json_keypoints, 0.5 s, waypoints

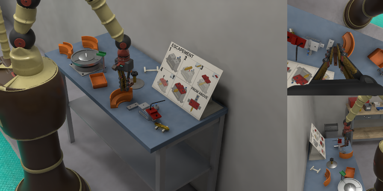R 478 -244 141, 0 -1 -100, -46 89 -1, 13. Base. Camera -356 -1879 1380, 41 71 -58, 86 -51 -1
{"arm": {"points": [478.4, -243.0, 261.0, 485.8, -258.6, 141.1, 470.5, -229.1, 140.9]}, "base": [0.0, 0.0, 0.000]}

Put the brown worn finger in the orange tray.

{"arm": {"points": [455.1, -38.5, 261.6, 463.2, -42.5, 141.5, 445.6, -33.0, 141.7]}, "base": [0.0, -0.1, 0.000]}
